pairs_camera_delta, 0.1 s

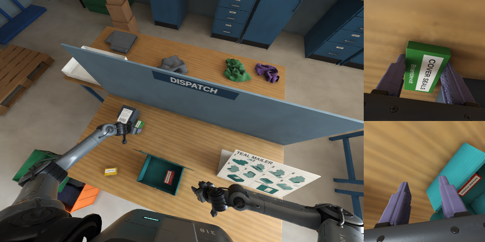R 90 383 706, -32 24 92, -86 33 -39, 44. L -353 61 942, 12 4 99, -93 -34 13, 53. Base. Head 10 69. Camera 1721, 0 -36 -93

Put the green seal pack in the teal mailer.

R: position x=+0 y=+0 z=+0 | L: position x=-1 y=-8 z=-20 grip=-10 | base forward=+0 left=+0 turn_left=+0.0
